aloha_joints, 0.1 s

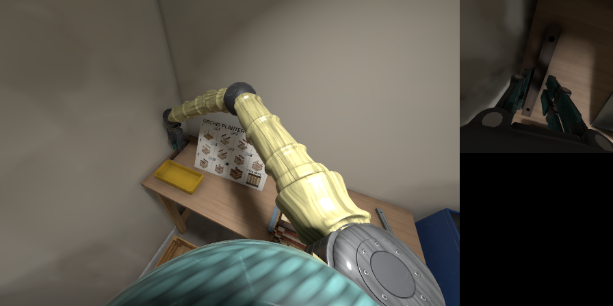R joints 94 13 49 57 119 57 -94, 963 -95 40, 4 3 -100, -79 -61 -5, 31. Torso joints 794. Base. Head -27 46. Camera 123 -37 783, 62 -32 -72, -45 -89 0
[1.646, 0.230, 0.850, 0.988, 2.075, 0.998, -1.634, 0.28, 0.794, 0.000, 0.000, 0.000, -0.472, 0.803]

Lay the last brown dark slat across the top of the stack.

[1.628, 0.224, 0.851, 0.972, 2.071, 0.990, -1.639, 0.28, 0.794, 0.000, 0.000, 0.000, -0.471, 0.803]
